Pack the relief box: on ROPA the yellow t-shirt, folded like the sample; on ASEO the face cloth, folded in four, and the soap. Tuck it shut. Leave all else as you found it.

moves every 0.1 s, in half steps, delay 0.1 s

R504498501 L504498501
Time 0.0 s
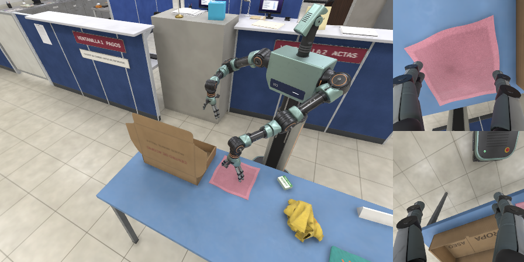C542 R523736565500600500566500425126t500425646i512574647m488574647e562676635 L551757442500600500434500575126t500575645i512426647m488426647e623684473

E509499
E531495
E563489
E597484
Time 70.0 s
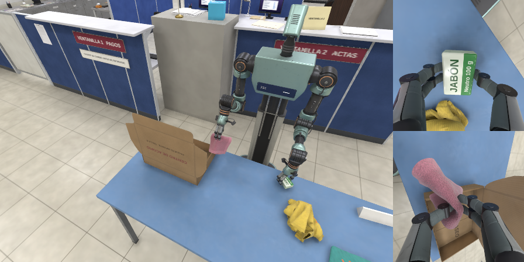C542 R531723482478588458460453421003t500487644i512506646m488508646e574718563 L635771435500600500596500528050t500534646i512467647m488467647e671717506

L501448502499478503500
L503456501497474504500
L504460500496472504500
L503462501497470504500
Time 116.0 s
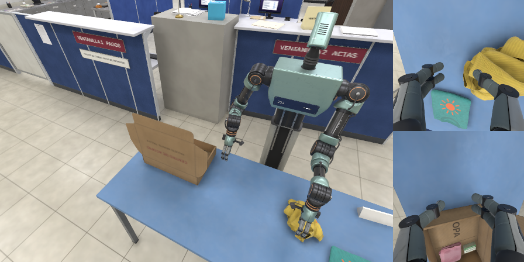C542 R543738457488596476457473414050t500466645i512533647m488533647e568713543 L621753355489597479544524586055t500536645i512464647m488465646e667706438

hold
L521500494507500496500t500496500i500505499m500504500
L542502486514500493500t500495500m500505500
L554504484518500491500t500495500i500505500
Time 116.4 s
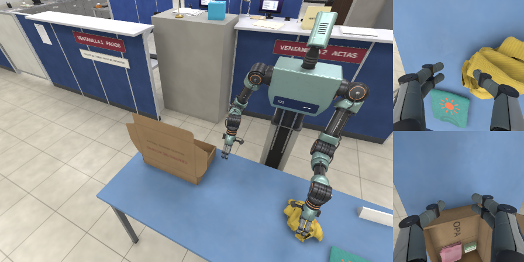C542 R543738459488596475457472414050t500466645i512533647m488533647e568713544 L623753356490597480545522587054t500536645i512465647m488465646e667706437

L554504486520500490500t500495500i500505500m500505500
L542510490521500489500t500495500i500505500m500505500
L526518494520498490500t500497500i500502500m500502500
L514532497512498494500t500487497i500510498m500510498
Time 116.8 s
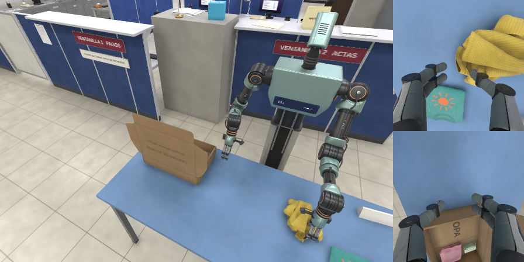C542 R543738458488596475457473414050t500466645i512533647m488533647e568713543 L634755353497600494546506589041t500530646i512471647m488471647e671702427

L507542501505500497500t500495499i500504499m500504499
L503530501t500487496i500511497m500511497
Lt500506501i500497501m500497501
hold
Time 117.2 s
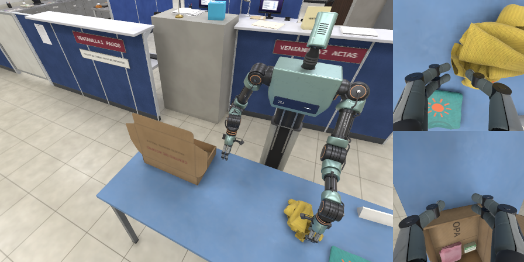C542 R543738458488596475457473414050t500466645i512533647m488533647e568713544 L635762353500600501545499589025t500521644i512478645m488478645e671699424

hold
L502504504
L501512502
L501514502
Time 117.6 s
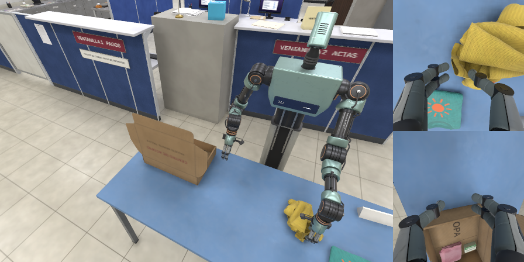C542 R543738458488596475457473414050t500466645i512533647m488533647e568713544 L635762353500600500545500589035t500527645i512475646m488475646e671699424

L500512500
L503514501
L503514501
hold
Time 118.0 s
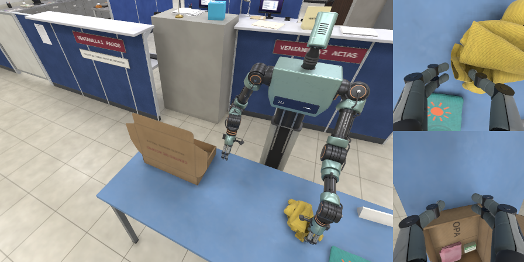C542 R543738458488596475457473414050t500466645i512533647m488533647e568713543 L635766352500600500545500589036t500527645i512474646m488474646e671699423

L501500502
hold
hold
Lt500496500i500505500m500505500
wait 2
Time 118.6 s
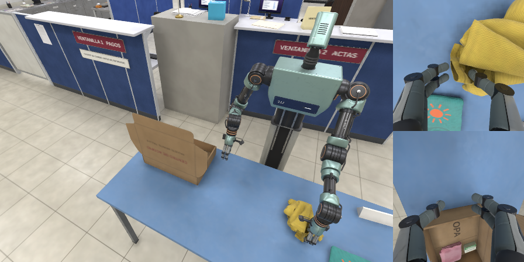C542 R543738458488596475457473414050t500466645i512533647m488533647e568713543 L635767352500600500545500589035t500527645i512475646m488475646e671699423

Lt500496500i500505500m500505500
Li500505500m500504500
Lt500496500m500504500
Lt500496500i500505500m500505500
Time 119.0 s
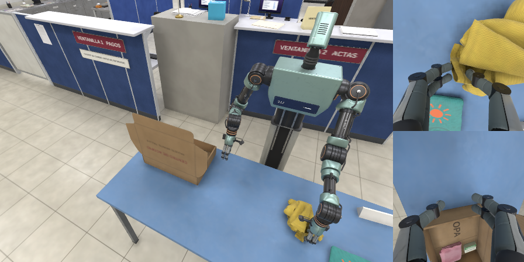C542 R543738458488596475457473414050t500466645i512533647m488533647e568713543 L635767352500600500545500589023t500522645i512481646m488481646e671699423

Li500505500
Lt500497500i500505500m500504500
Lt500496501i500505500m500505500
Li500505500
